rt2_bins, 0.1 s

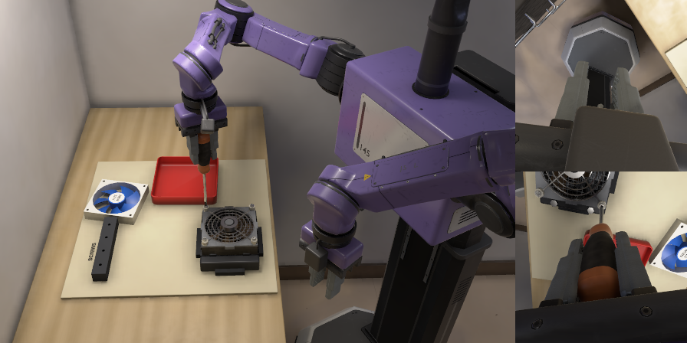R 430 -220 228, -1 0 -100, 100 -7 -1, 30. L 370 157 183, 0 0 -100, 24 -97 0, 27. Camera 783 638 948, -38 -67 -64, -88 48 2

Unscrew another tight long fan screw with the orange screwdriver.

0 128 128 128 129 128 85 200 128 128 128 128 128 128 183
